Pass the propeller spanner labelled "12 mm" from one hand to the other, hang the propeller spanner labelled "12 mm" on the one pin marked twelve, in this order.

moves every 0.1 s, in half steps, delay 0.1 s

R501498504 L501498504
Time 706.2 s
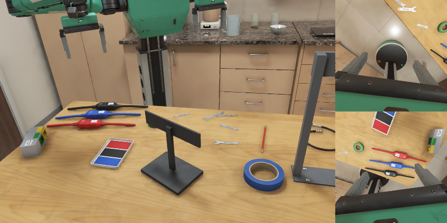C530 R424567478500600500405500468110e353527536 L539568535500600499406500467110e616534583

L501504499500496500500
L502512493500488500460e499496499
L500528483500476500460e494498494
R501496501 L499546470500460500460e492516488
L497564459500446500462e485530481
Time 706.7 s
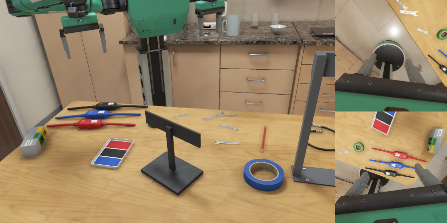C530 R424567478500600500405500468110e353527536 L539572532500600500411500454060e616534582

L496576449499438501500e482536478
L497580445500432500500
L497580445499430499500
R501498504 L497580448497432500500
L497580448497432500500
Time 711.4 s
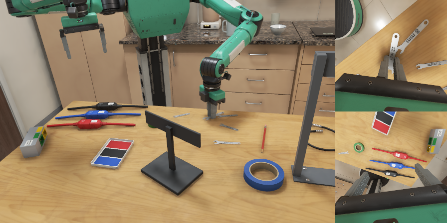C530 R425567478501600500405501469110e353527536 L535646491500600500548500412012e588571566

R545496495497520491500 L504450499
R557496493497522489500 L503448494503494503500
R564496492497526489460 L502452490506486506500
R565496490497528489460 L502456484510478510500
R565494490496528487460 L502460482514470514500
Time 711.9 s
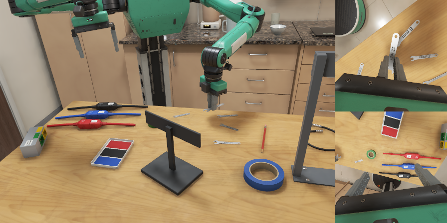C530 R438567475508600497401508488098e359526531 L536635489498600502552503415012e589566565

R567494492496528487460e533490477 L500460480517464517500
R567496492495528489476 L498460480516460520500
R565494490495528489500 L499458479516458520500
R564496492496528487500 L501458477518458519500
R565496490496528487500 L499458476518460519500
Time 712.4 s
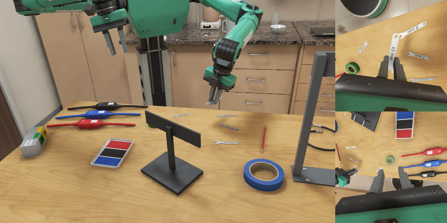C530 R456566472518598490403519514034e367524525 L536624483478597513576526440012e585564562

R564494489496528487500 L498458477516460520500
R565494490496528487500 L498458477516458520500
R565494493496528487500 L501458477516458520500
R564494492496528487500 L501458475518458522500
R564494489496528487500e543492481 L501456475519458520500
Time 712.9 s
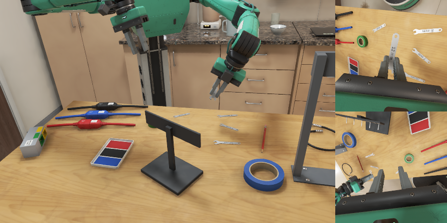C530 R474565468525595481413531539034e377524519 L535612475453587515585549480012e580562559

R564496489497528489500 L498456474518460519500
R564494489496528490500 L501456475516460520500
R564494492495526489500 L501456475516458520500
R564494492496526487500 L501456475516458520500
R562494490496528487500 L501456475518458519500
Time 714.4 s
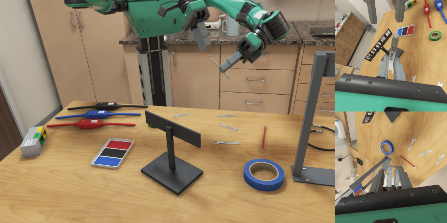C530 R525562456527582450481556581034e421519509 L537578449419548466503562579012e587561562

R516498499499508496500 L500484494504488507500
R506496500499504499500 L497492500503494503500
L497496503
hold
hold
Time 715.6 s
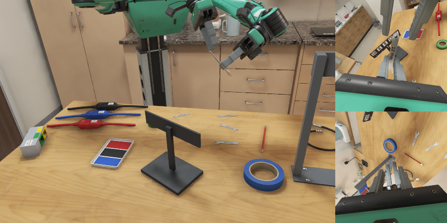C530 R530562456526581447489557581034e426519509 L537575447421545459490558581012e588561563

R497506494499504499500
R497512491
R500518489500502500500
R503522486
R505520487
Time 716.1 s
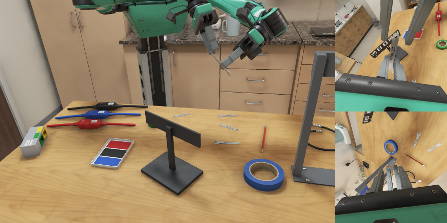C530 R530565453525580446491558581034e426521509 L537575447421545459490558581012e588561563

R503514492
R503506497
hold
R500498503
R499498501499500499466
hold
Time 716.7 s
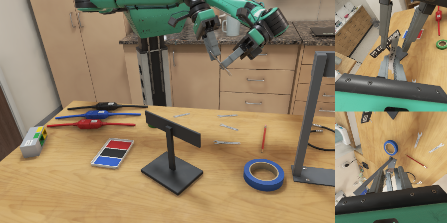C530 R531568451525580446491558581034e428523508 L537575447421545459490558581012e588561563

hold
hold
hold
hold
L498498504500500500532
hold
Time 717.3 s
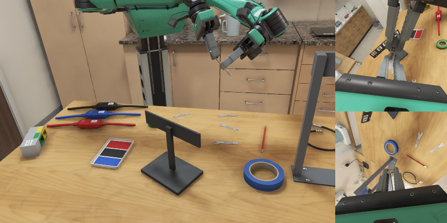C530 R531569450526580446492558581013e428524508 L537575447421545459490558581012e588561563

R500498503
hold
hold
hold
L503494506
L510490507
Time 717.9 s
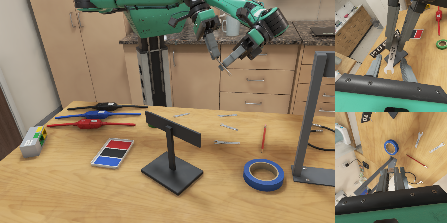C530 R531569450526580446492558581013e428524508 L537575447421545459490557581044e588561563

R497498503 L525482518
R497500503501500501500 L543474531
R492510500503496506500 L557466540500500500540
R483524494504492513500 L565460545500500500540
R468544487508486523500 L565460545500500500540
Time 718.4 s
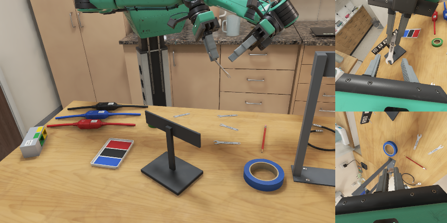C530 R530571450524581447488556582013e428524508 L548569454421545458490558581061e597560568

R455562479511480531500 L558462544500500500539
R445572475513478537500 L544470535
R443576475516476540500 L531478523
R441578473516474540500 L514488514
R438576470513474540500 L504494507
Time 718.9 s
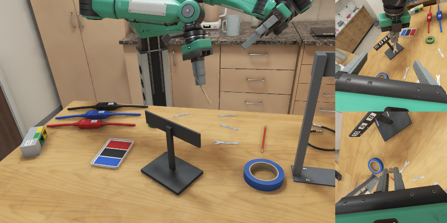C530 R516590443504592462456536582013e431530508 L561561463421545458490558581110e608558577

R436574470513476540500
R434572466513476540500
R440562466512478536500
R448546469508484526500
R461528479505490517500
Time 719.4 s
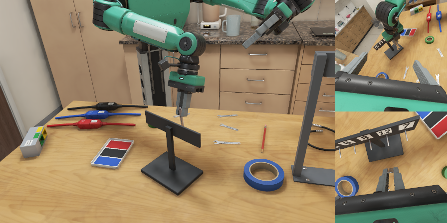C530 R500609433478594472431505572013e441540509 L562561463421545458490558581110e609558577

R476512490503494509500
R490500496500498503500
R496498501
R497498503
hold
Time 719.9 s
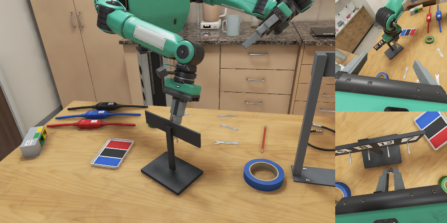C530 R496612430474593473428500569013e445543510 L562561463421545458490558581110e609558577

hold
hold
R493498501
R489498497
R483500491
R479500487
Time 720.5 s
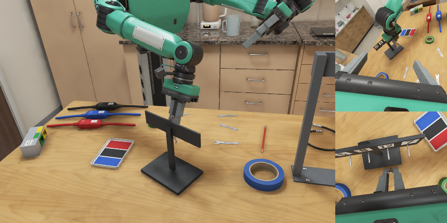C530 R494613429474593473428500569013e444543510 L562561463421545458490558581110e609558577

R478502485
R479502487
R483502491
R485500493
R486498491
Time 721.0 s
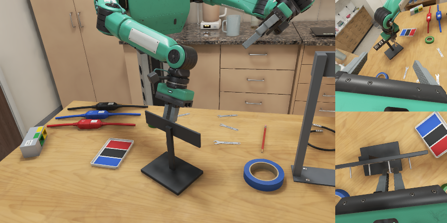C530 R490614425474593473428500569013e444545510 L562561463421545458490558581110e609558577

R487498493
R492500497
R493502498
hold
hold
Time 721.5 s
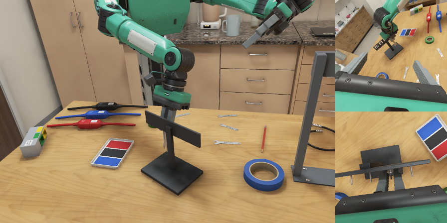C530 R487614422474593473428500569013e445546510 L562561463421545458490558581110e609558577

hold
R497498506500500500518
hold
hold
hold
R501492507
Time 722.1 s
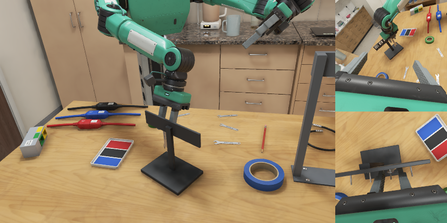C530 R487614422474593473428500569031e445546510 L562561463421545458490558581110e609558577

R507482513
R516466523
R529446536
R534434545
R537430545
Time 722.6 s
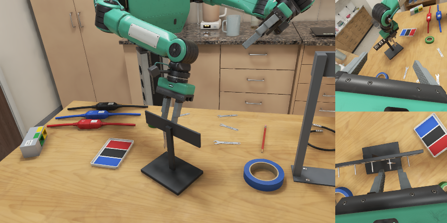C530 R492608427474593473428500569031e443541509 L562561463421545458490558581110e609558577

R532442539500500500540
R523460527500500500540
R511478514500500500540
R501492507500500500540
R497498503500500500532
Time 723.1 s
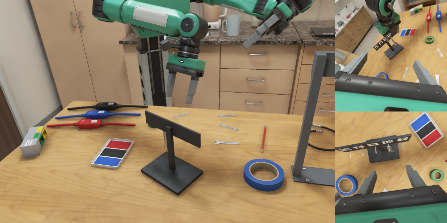C530 R500595435474592472428500569079e442532509 L562561463421545458490558581110e609558577

hold
hold
hold
hold
hold
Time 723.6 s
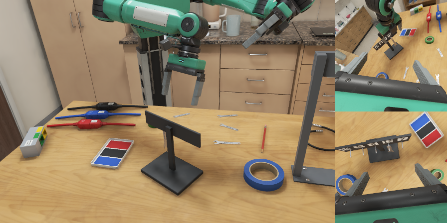C530 R500595435474592472428500569110e442532509 L562561463421545458490558581110e609558577

hold
hold
hold
hold
hold
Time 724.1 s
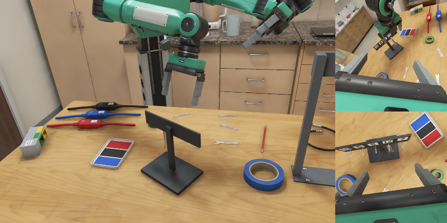C530 R500595435474592472428500569110e442532509 L562561463421545458490558581110e609558577

done
